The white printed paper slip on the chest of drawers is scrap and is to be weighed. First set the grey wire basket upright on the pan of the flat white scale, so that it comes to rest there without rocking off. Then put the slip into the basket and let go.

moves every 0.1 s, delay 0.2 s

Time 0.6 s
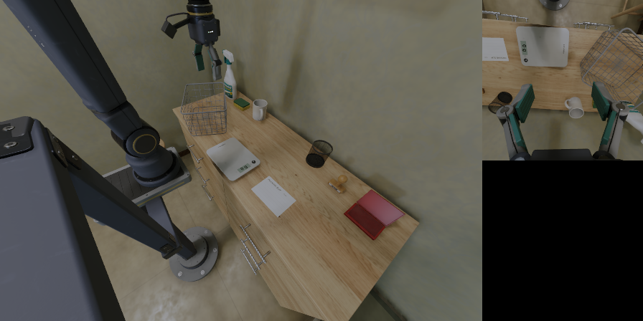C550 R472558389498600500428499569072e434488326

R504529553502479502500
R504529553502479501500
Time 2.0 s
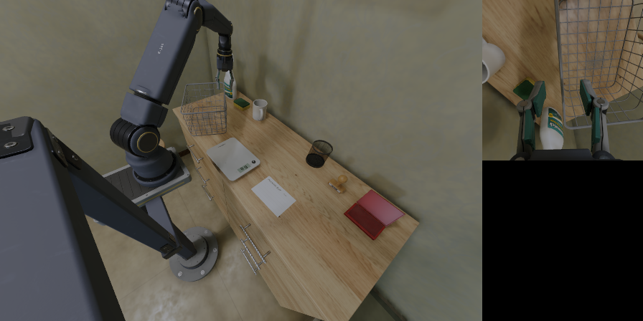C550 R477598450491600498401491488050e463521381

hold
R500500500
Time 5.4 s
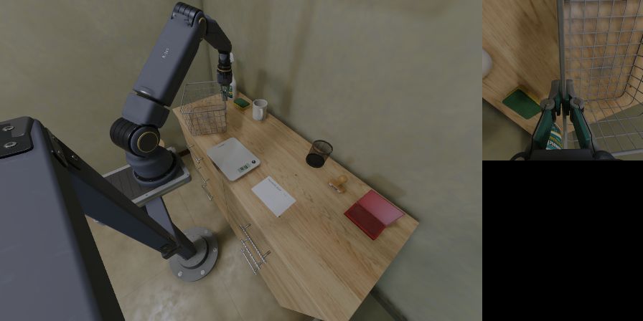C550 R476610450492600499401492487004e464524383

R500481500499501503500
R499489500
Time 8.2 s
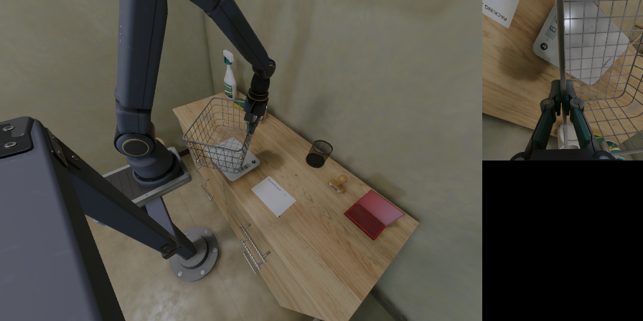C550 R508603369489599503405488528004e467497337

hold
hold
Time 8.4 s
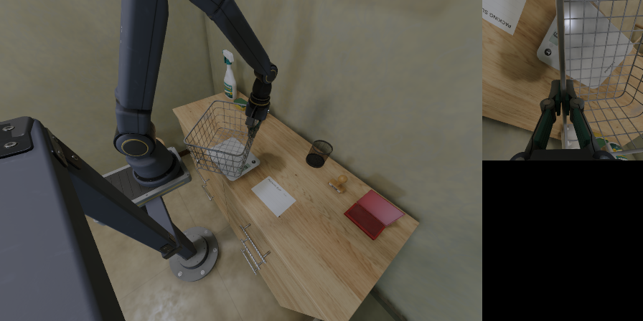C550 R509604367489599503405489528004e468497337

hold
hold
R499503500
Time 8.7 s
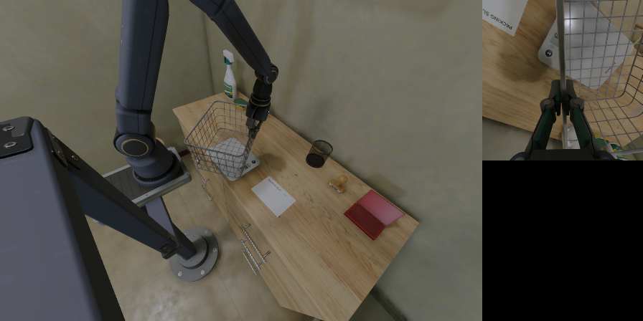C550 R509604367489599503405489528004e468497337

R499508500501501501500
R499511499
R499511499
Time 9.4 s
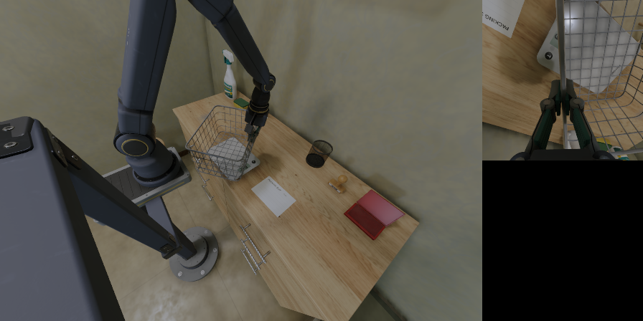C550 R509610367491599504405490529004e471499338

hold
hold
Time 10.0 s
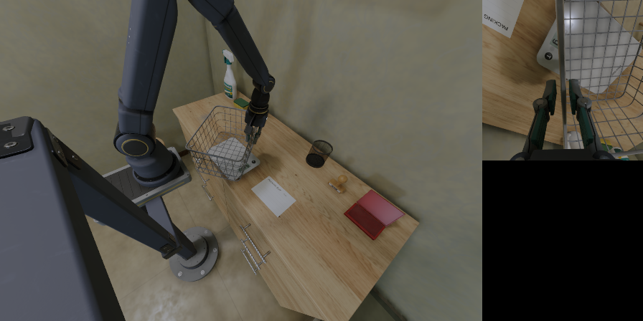C550 R509611367490599503405490529027e471499338

hold
R501493500500500500520
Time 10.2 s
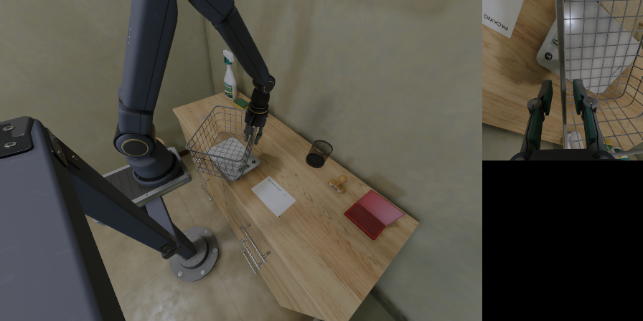C550 R509611367490599503405489529030e471499338

R502485499
R503477498500501500500
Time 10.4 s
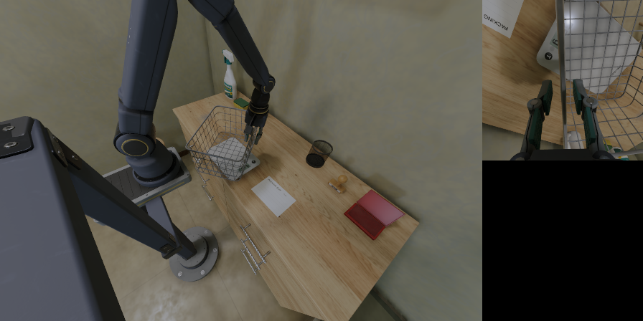C550 R509611367490599503405489529030e471499338

R505472495500502500500
R509473487500504499500
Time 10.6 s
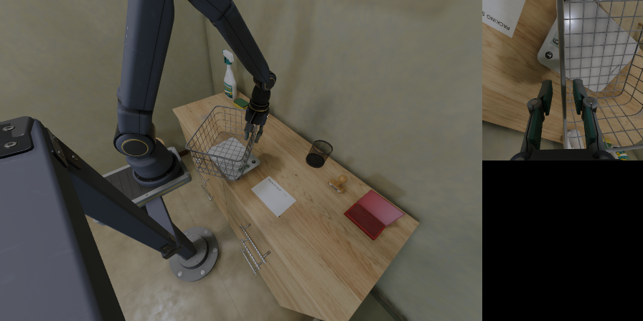C550 R509606367490599503405489529030e468497337

R512479478499507499500
R516489468499510499500
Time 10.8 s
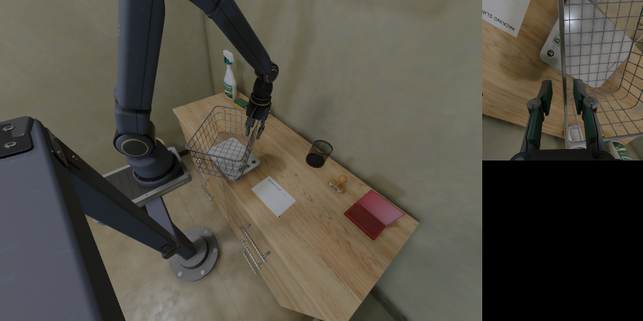C550 R510600365491599504406490531036e465495334

R518500461499513498500
R518511459498515498500
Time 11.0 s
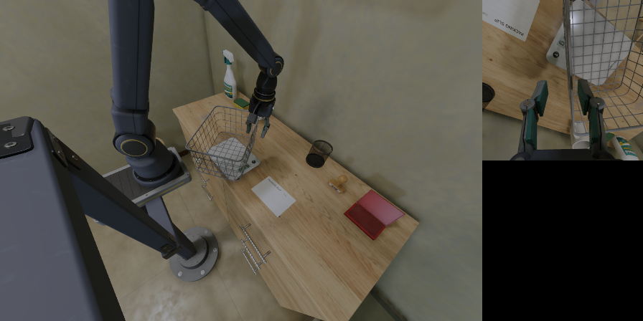C550 R514596360492600504408491537050e464495332

R517520461498515498500
R516529464498515498500
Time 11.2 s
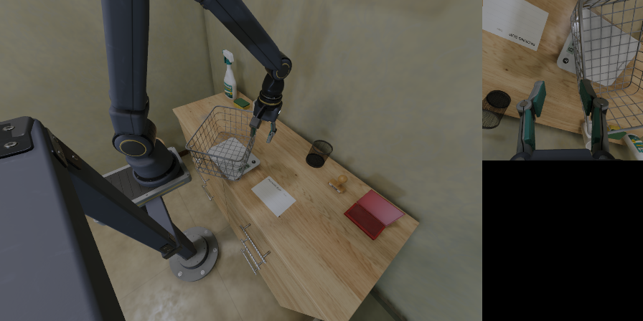C550 R518597351494600504412493547050e465495330

R515534466498515498500
R515536468498515497500
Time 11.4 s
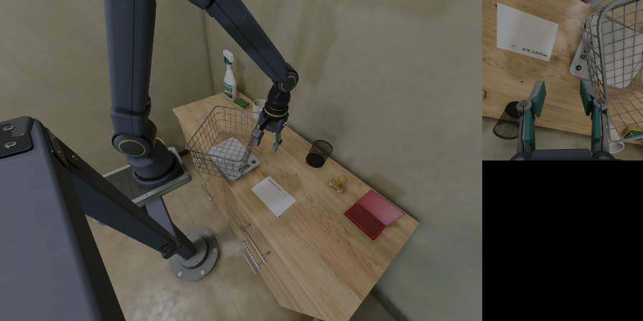C550 R521602342495600503418494557050e470497329

R514537470498514497500
R511536475498511498500
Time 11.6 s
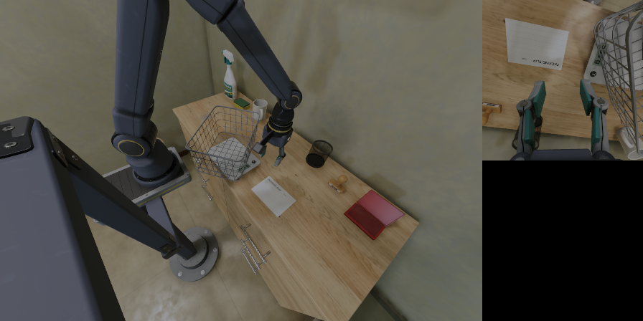C550 R525610335497600503425496566050e476501328

R508533481498509498500
R505525489499505499500
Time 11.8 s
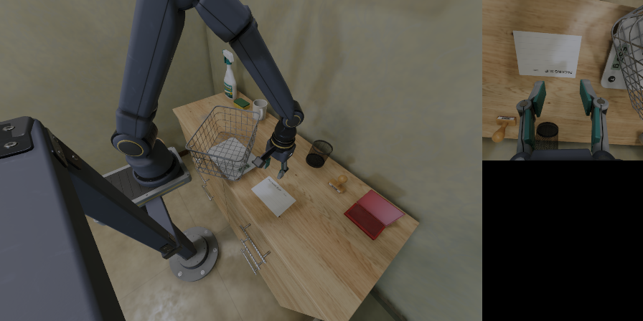C550 R528618328499600501432498573050e482505327

R502517496499502499500
R501508499
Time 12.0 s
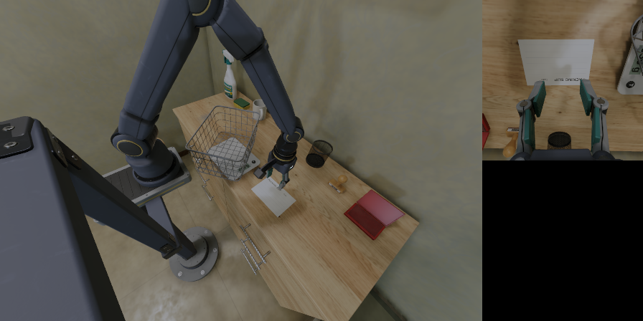C550 R529625325499600500437499577050e486508326

R500502500500500500500
hold
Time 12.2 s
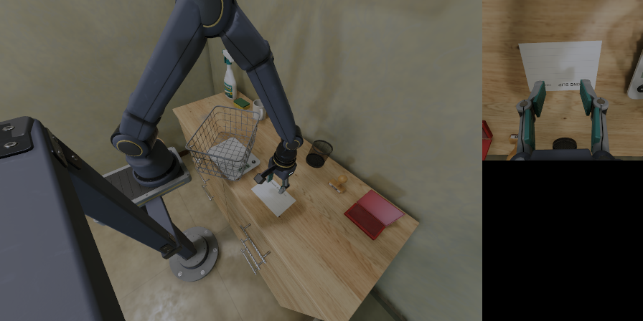C550 R529628324500600500437500578050e488509326

hold
R500508500
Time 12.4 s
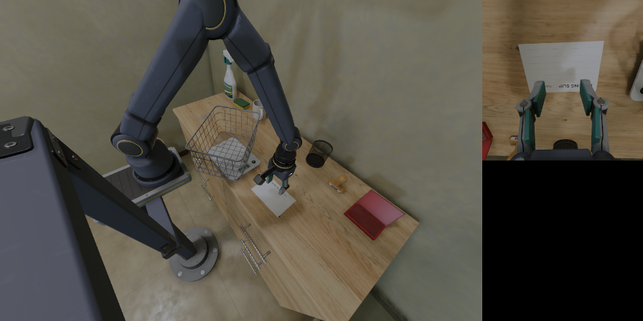C550 R529628324500600500437500578050e488509326

R500516500
R500524500
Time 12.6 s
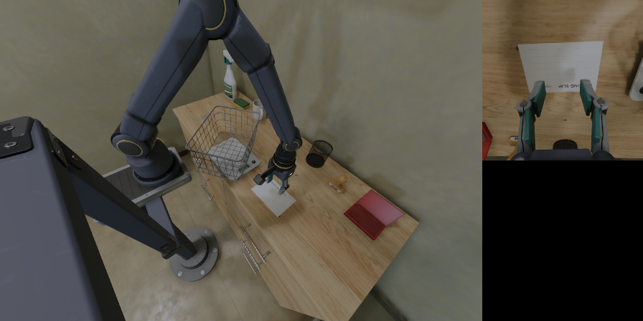C550 R529629324500600500437500578050e488510326

R501528500
R501525500
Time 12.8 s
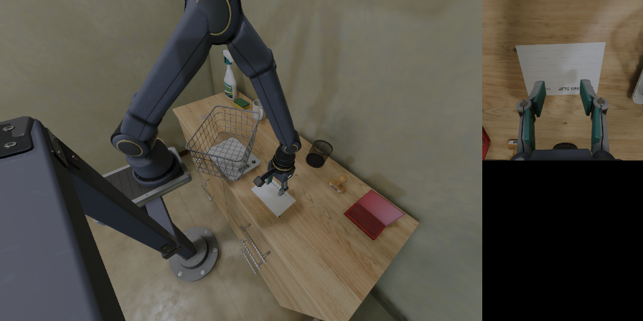C550 R529633324500600500437500578050e492513326

R500518500
R500511500
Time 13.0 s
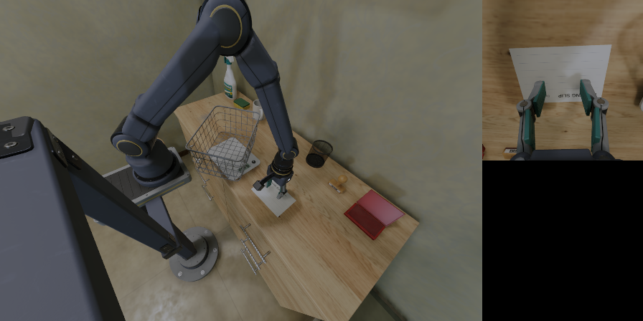C550 R530640324500600500437500578050e495517326

R500506500
R500504500
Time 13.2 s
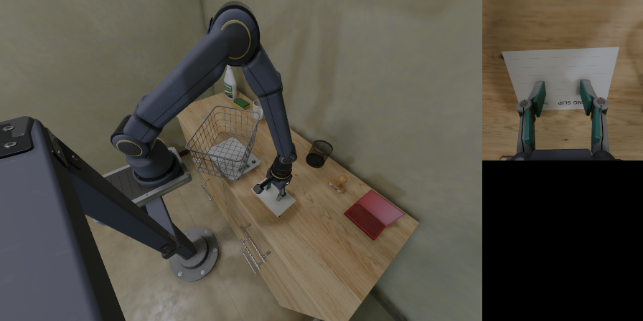C550 R530643324500600500437500578050e496519326

hold
hold
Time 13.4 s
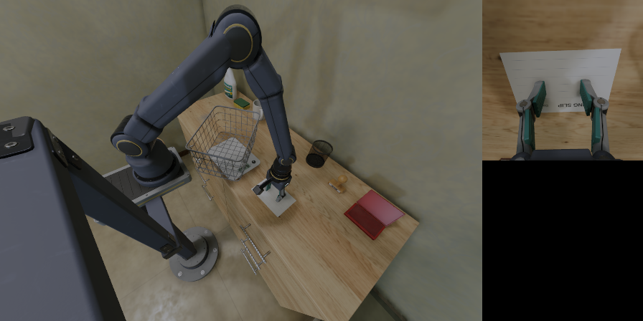C550 R530643324500600500437500578050e497519326

R500504500500500500490
R500504500500500500490
R500504500500500500490
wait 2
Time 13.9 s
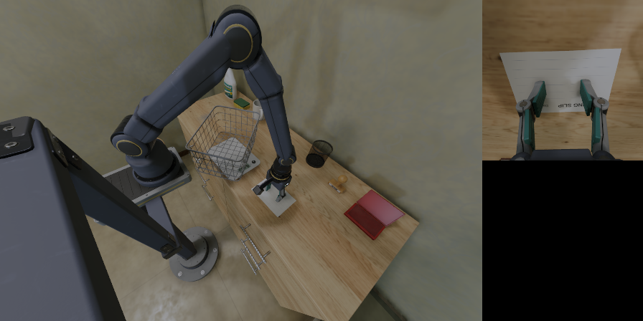C550 R530643324500600500437500578050e497519325

hold
R499505501500500500490
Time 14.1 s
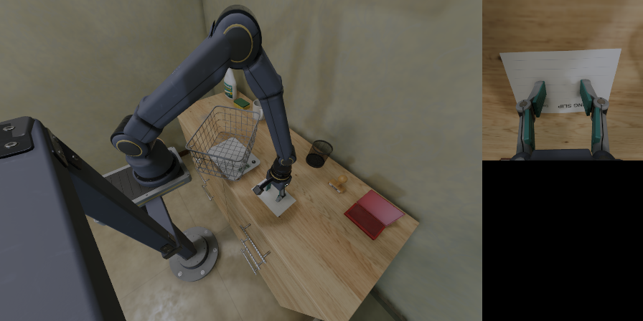C550 R530643324500600500437500578048e496519325

R499506500500500500490
R499506500500500500490
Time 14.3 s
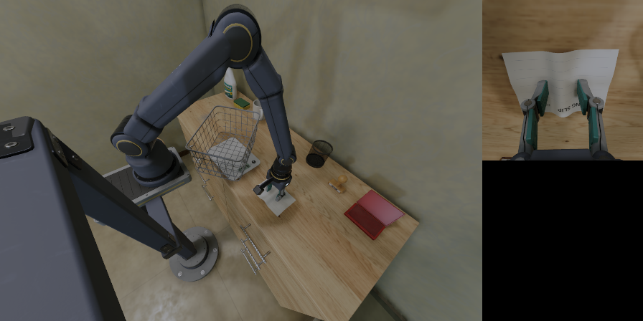C550 R530643324500600500437500578042e496519325

R499506500500500501490
hold
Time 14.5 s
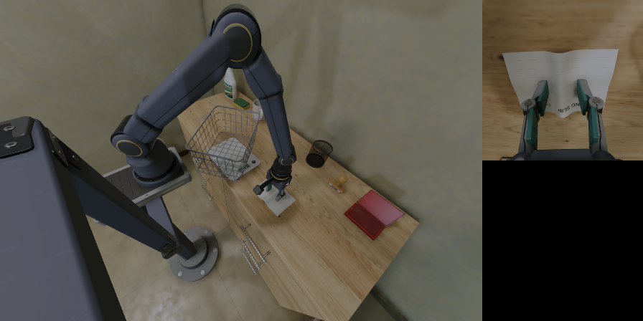C550 R530643324500600500437500578042e496519325

R498506501500500500490
R498506501500500500490
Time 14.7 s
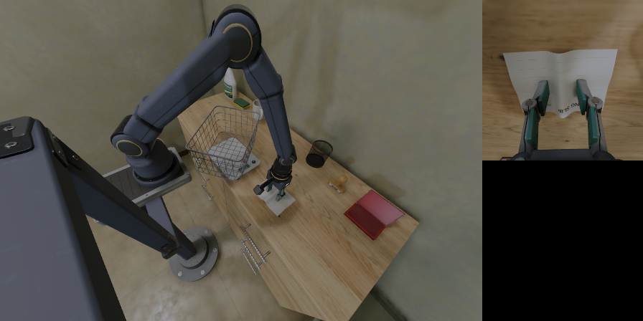C550 R530642324500600500438500578034e496519325

R498506500500500501490
R498506500500500501490
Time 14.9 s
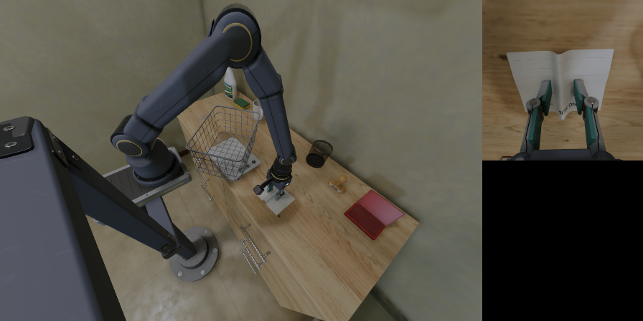C550 R530642324501600500438500578032e496519325

R498506500500500500490
R498507500500500500490
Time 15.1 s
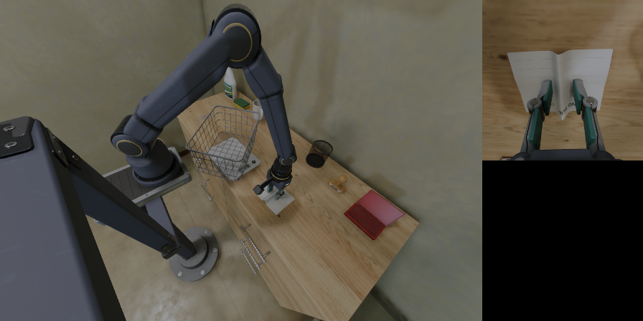C550 R530642324500600500438500578024e496519325

R498507500500500501490
R498506500500500501490
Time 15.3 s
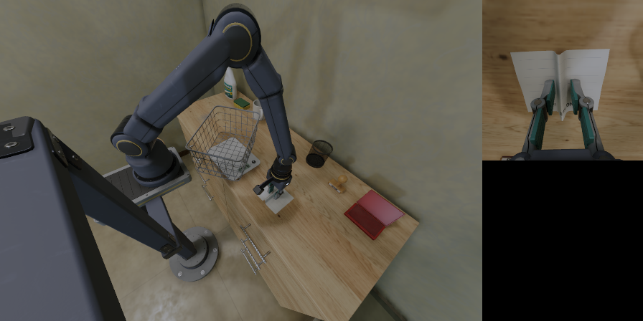C550 R530642324501600500438500578023e496519325

hold
hold
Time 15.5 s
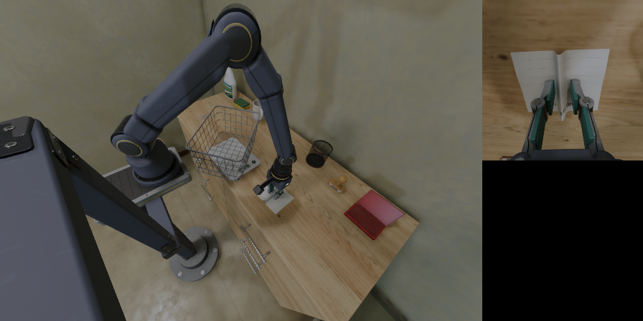C550 R530642324500600500438500578023e496519325

hold
hold
R498506500500500501491
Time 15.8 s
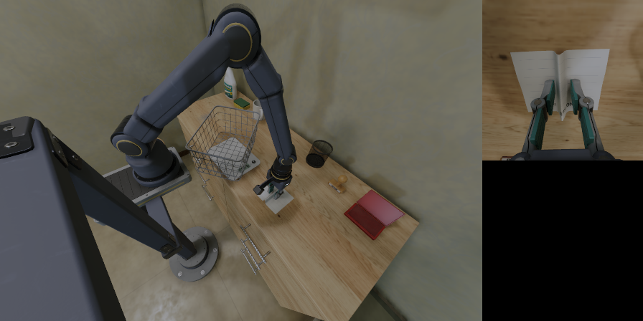C550 R530642324500600500438500578020e496519325

hold
hold
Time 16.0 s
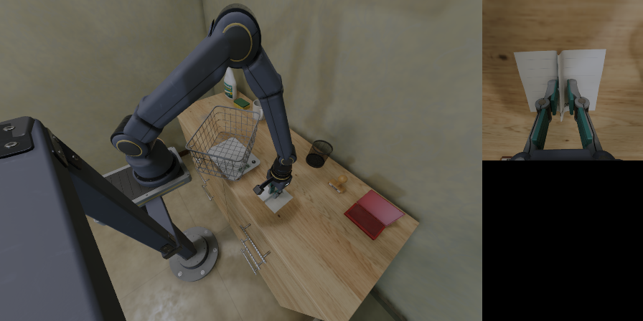C550 R530642324500600500438500578013e496519325

hold
R498506500500500500496
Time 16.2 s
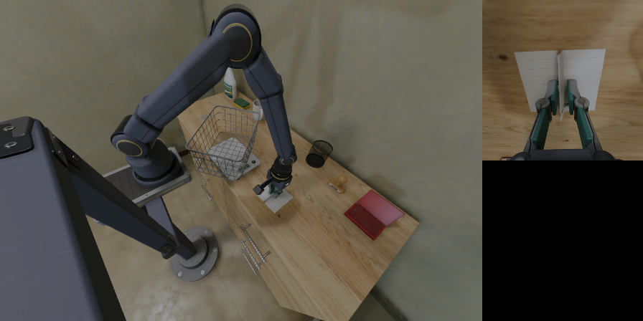C550 R530642324500600500438500578013e496519325

hold
hold
